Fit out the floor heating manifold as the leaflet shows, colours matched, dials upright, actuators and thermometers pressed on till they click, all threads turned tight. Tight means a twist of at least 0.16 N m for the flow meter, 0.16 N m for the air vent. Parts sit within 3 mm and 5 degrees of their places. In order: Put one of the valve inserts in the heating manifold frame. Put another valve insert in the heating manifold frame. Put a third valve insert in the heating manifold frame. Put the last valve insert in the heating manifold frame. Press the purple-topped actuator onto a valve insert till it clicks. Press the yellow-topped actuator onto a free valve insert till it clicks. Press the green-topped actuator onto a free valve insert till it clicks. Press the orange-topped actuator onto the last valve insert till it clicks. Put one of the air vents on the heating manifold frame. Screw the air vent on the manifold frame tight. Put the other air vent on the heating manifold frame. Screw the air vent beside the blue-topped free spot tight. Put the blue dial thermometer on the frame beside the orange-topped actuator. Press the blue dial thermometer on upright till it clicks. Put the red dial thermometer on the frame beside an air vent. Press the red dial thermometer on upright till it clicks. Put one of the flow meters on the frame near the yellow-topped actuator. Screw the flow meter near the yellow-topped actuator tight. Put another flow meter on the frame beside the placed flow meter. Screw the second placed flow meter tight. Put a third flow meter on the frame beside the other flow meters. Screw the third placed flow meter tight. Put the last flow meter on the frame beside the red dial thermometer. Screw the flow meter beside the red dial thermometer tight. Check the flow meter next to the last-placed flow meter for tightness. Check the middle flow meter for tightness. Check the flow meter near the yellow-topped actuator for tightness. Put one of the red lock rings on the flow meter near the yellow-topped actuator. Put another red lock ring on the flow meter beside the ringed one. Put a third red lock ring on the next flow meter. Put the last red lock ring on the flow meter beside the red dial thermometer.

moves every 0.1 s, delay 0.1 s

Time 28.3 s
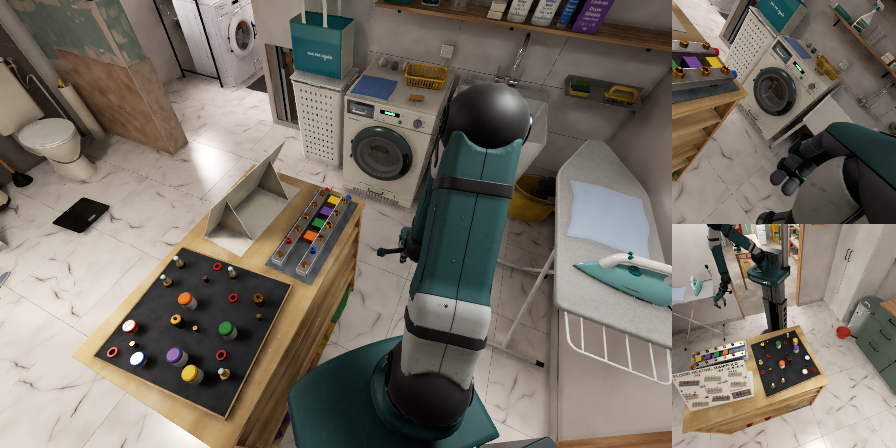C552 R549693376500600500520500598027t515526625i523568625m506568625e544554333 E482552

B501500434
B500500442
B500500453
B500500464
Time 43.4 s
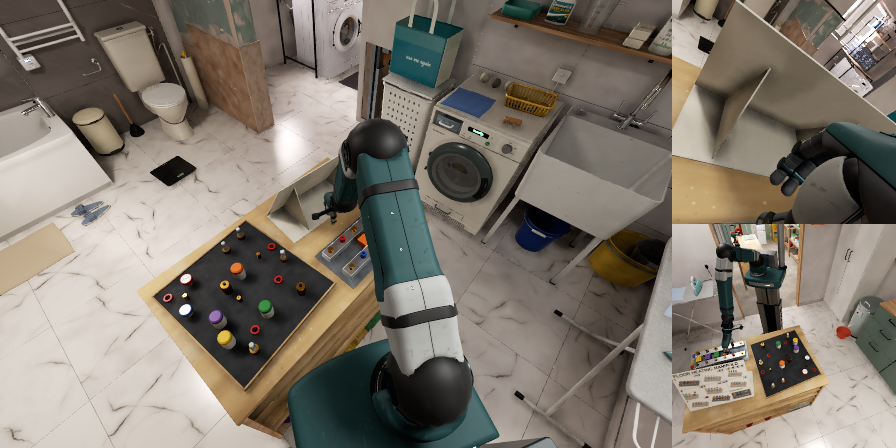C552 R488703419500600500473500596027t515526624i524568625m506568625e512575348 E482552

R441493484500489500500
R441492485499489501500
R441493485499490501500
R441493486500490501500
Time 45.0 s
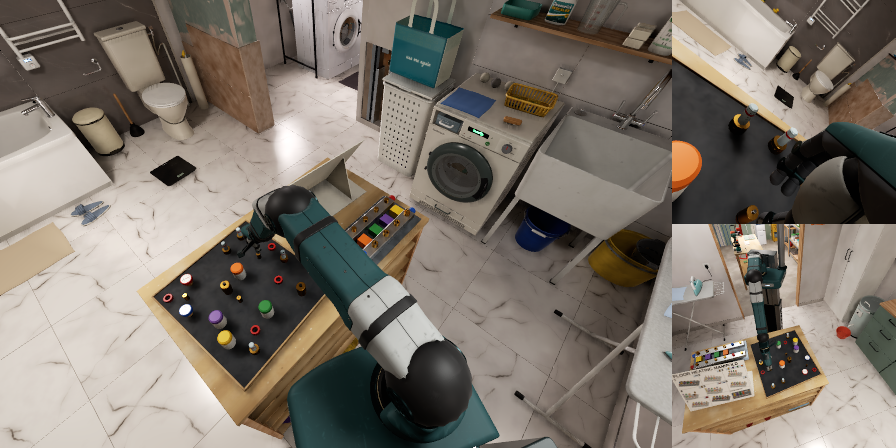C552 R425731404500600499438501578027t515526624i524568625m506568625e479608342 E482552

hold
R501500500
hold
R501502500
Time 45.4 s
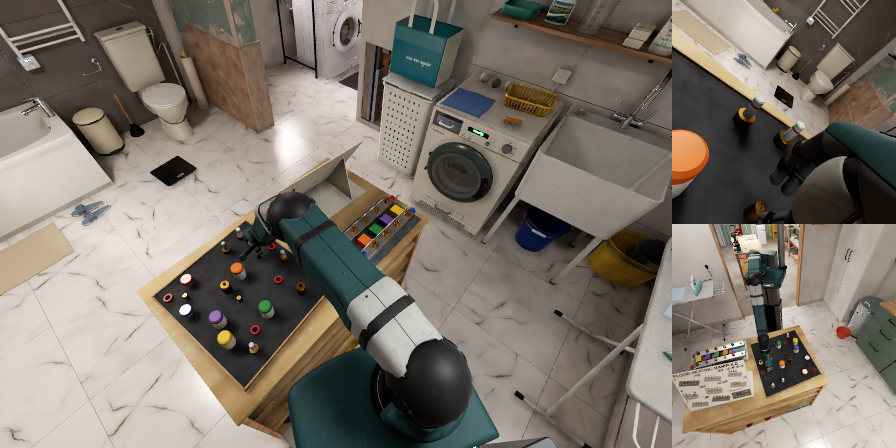C552 R425732404500600500438500579027t515526624i524568625m506568625e479610342 E482552

R502509500
R502516500
R501519501
R501517500
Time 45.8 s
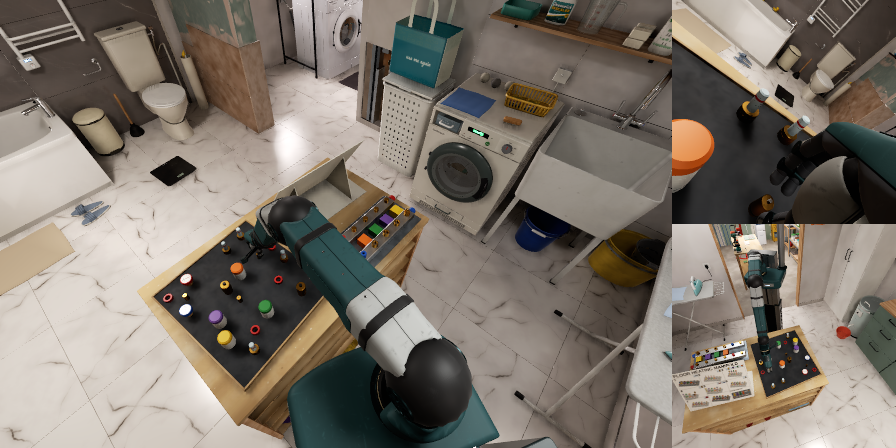C552 R425739404500600500438500579027t515526624i524568625m506568625e479615342 E482552

R500510500
R500503500
hold
hold
Rt500505500i500496500m500495500
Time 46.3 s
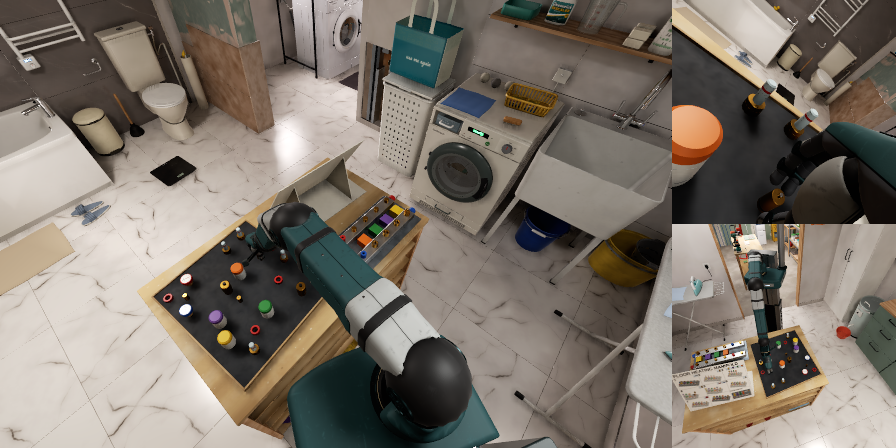C552 R425740404500600500438500579027t515526624i524568625m506568625e479617342 E482552

hold
Rt500505500i500496500m500495500
Rt500504500i500496500m500495500
Rt500504500i500496500m500495500
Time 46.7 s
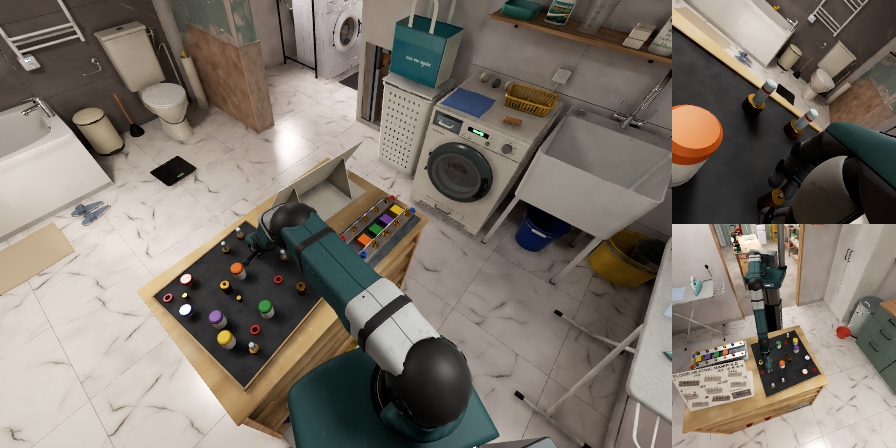C552 R425740404500600500438500579016t515531624i524563625m506562625e479617342 E482552

Rt500504500i500496500m500495500
Rt500505500i500495500m500495500
Rt500505500i500495500m500495500
Rt500501500i500499500m500499500
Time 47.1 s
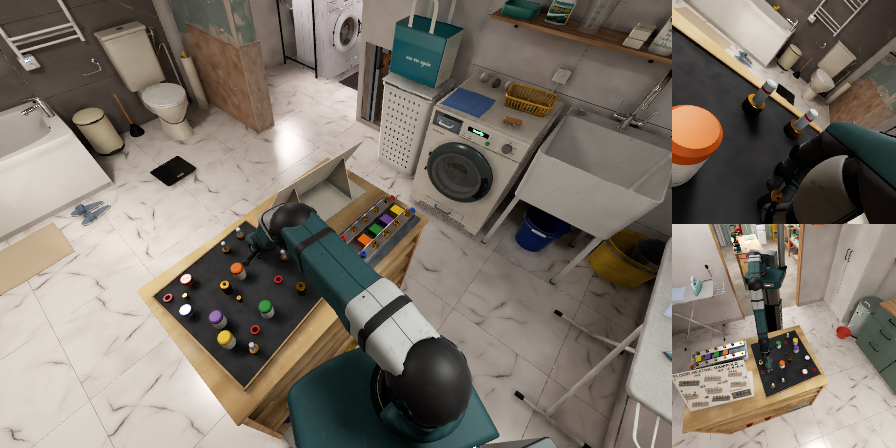C552 R425740404500600500438500579008t515534625i524559626m506557626e479617342 E482552

Rt500507497i499498499m500497498
Rt501513495i499496498m500495497
Rt502517494i499493497m500493496
R500496500t501515495
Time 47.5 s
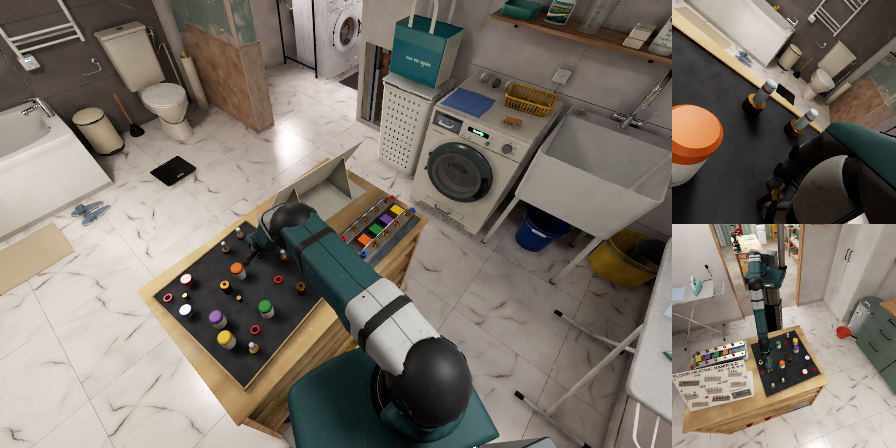C552 R425740404500600500438500579007t516536624i524559625m507557625e479617342 E482552

R500484500i498492497m499492496
R502469500
R509457501500501500500
R520454502500503500500
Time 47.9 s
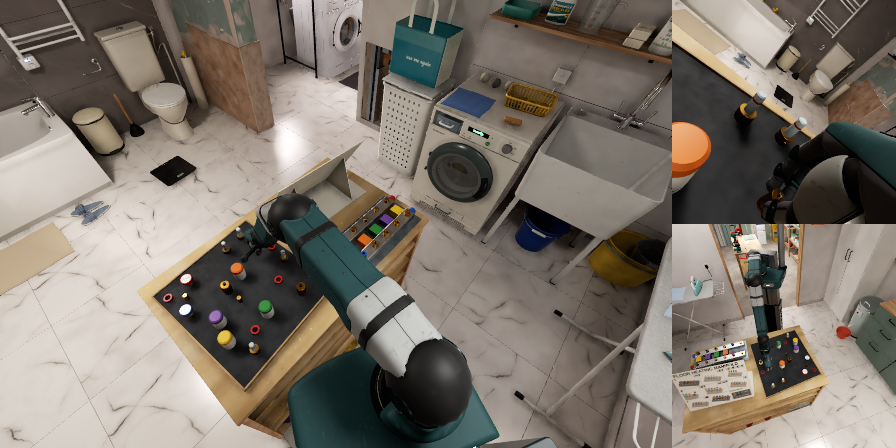C552 R427727404500600500439500579006t516536624i523559625m506556625e480606342 E482552

R535461503500505500500
R547473504500507500500
R554485506499509500500
R557493507499509499500
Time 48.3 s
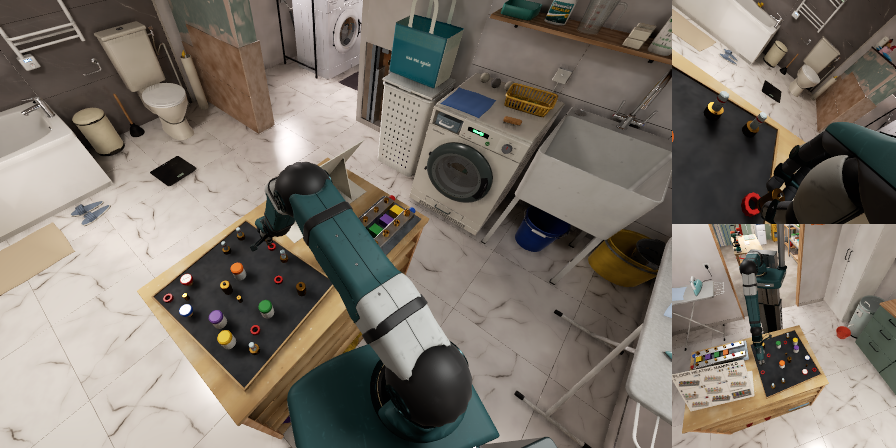C552 R446717406499600500448499585006t516536624i523559625m506556625e488590344 E482552

R559499508499510499500
R559502509500510500500
R558502510500510500500t500512496i499494498m500494497
R558502511500510499500t500511497m500495498
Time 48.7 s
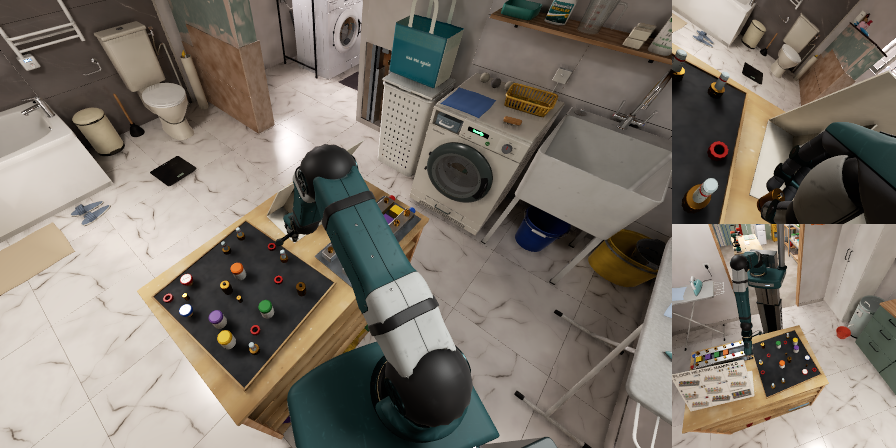C552 R466718409500600500459499591006t516536624i523559625m506556625e498586348 E482552

R558502512500511500500
R559503513500512500500t500510497i499495499
R558503514500511500500
R558503514500511499500t500511496i499494498
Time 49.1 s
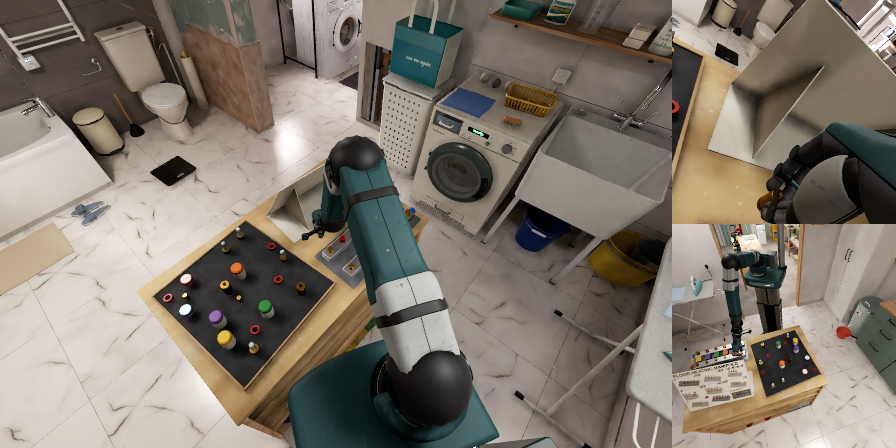C552 R489719415500600500474499597007t515536624i524559626m506557625e510586353 E482552

R558502515500511499500t500512495i499493497m500494497
R558502516500511500500t500513495
R557502516500511500500t501515495i499493498m500493497
R557502517500511500500
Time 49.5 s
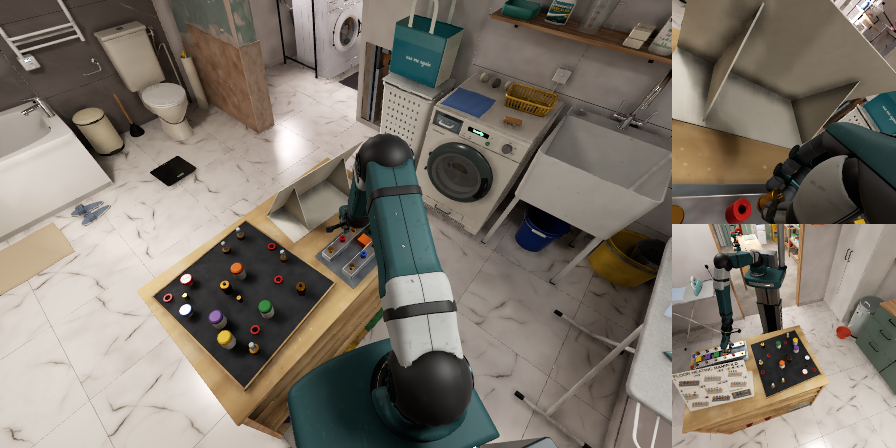C552 R512720421500600500489500599006t515536624i524558625m506557625e523587356 E482552

R557502518500511500500
R557502519500510500500t501514495i498492497
R556502519500510499500
R555502520500509500500
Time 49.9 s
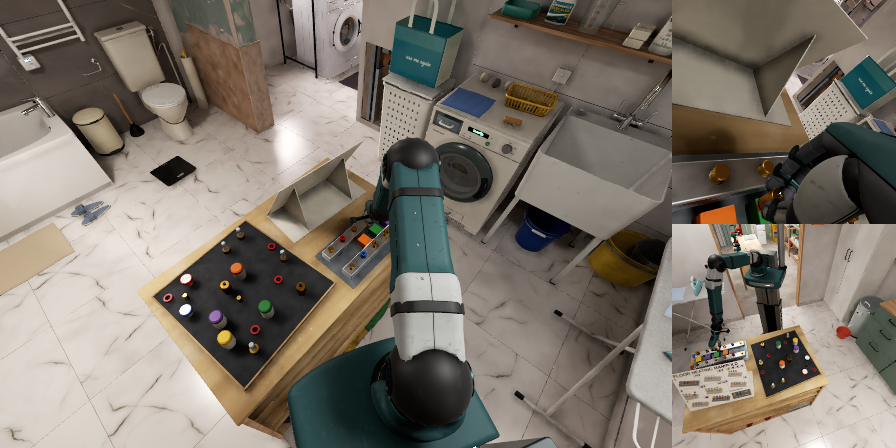C552 R537721431500600500506500600006t515537624i524559625m506557625e535591357 E482552

R555504521500509500500
R552505520501508500500
R543507516501507500500
R530507512
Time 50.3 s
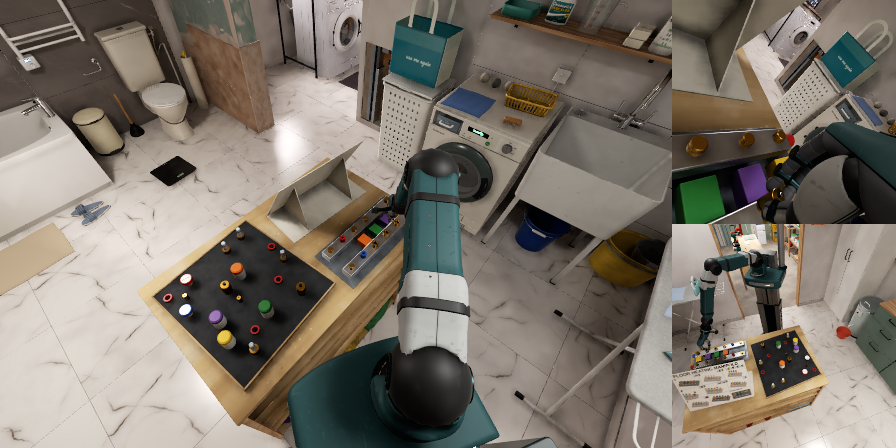C552 R555723438500600500517500599006t515537624i524559625m506557625e545599358 E482552

R516505506500502499500
Rt501511497i499494498
Rt500509497i499495498m500494497
hold
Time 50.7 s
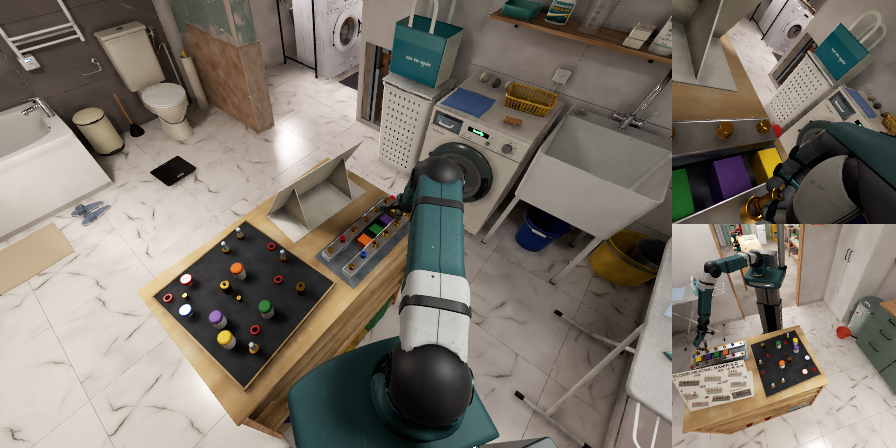C552 R558724439500600500518500598006t515536624i524558625m506557625e547601358 E482552

hold
R500501501
R500503501
R500505500
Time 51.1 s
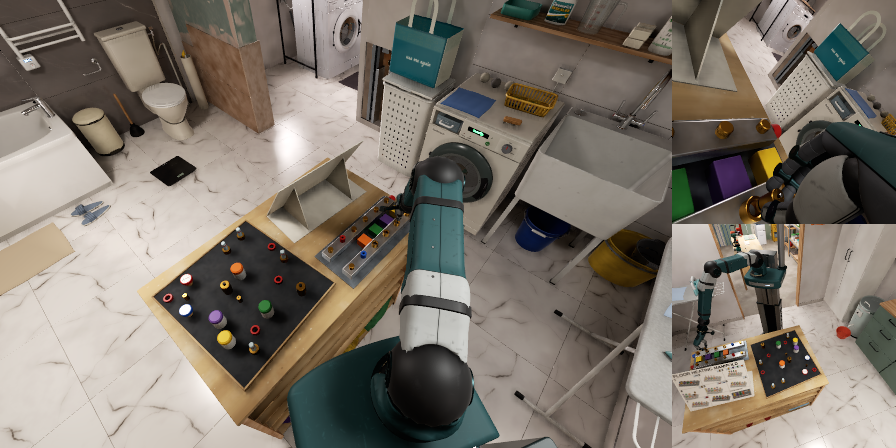C552 R558725440500600500518500598007t515536624i524558625m507557625e547602358 E482552

R500506499t501511496
R500505500t501512496m499494497
R500505500i499494498
R500505500
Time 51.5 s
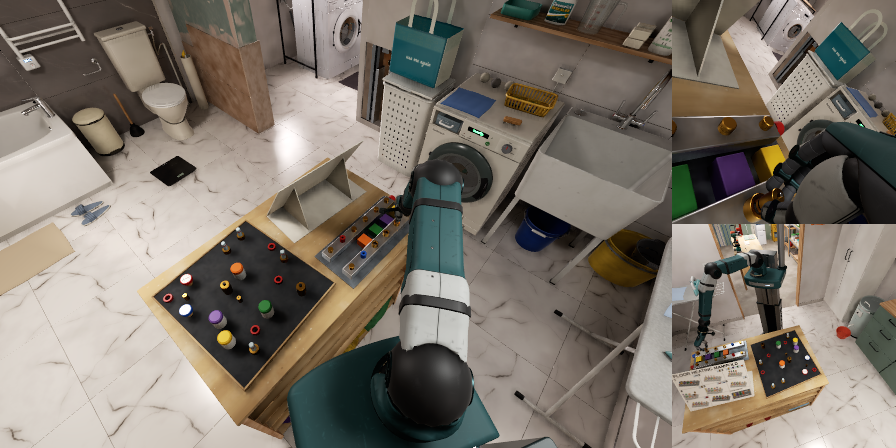C552 R558727439500600500518500598006t516536624i524559625m506556625e547604358 E482552

R500506500
R500506500
R500506499
R500506499
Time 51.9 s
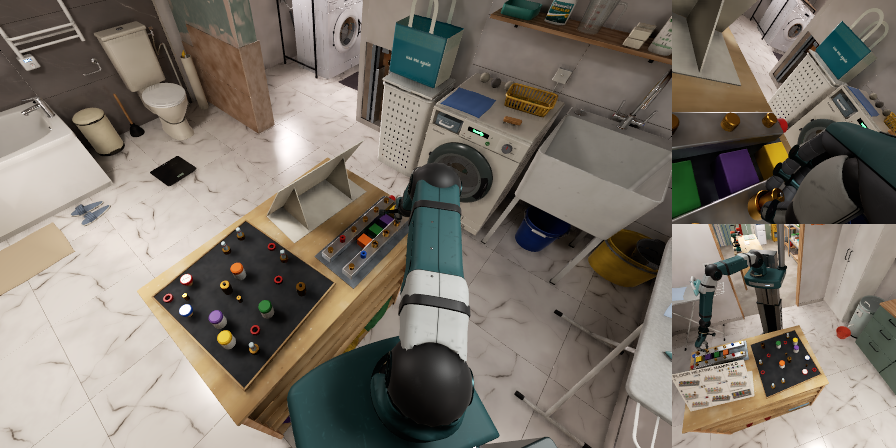C552 R558730439500600500518500598006t516536624i524558625m506556625e547606359 E482552

R500505499
R500504499
hold
Rt500513496i498493498m500493497
Rt501514496
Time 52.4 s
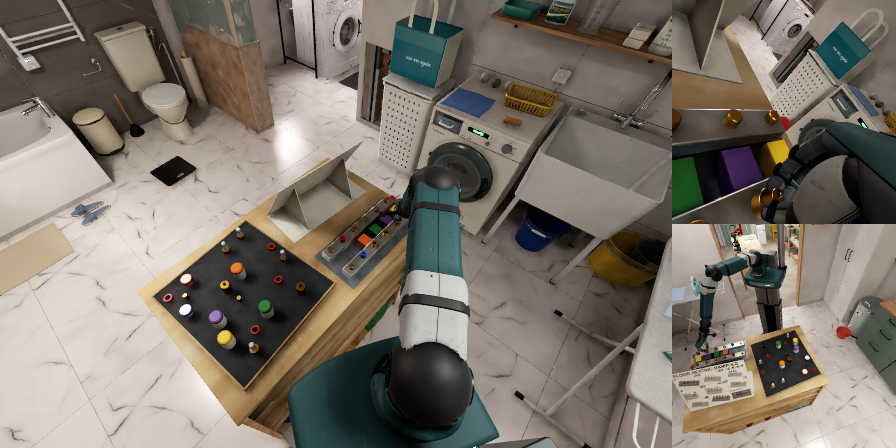C552 R558731439500600500518500598006t516536624i524558625m506556625e547607359 E482552

Rt500511497i499495499m500495498
Rt500504499i500498499m500498499
Rt500499500i500501500m500501500
Rt500497500i500504500m500503500
